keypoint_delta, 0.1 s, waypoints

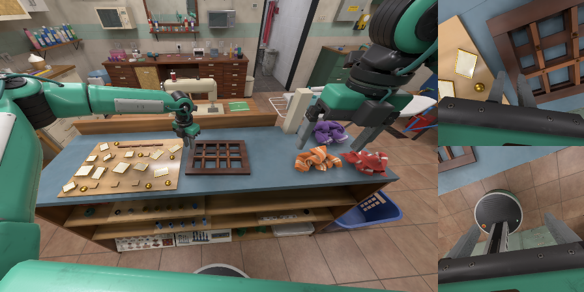R 239 216 233, 0 100 0, 100 0 -6, 110. L -136 461 489, 1 100 0, 87 -1 -49, 21. Base. Camera 530, 0 69 72, 100 0 0

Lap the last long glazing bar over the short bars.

R500500500499500500499500500 L364499525499500539496499463 B500500500
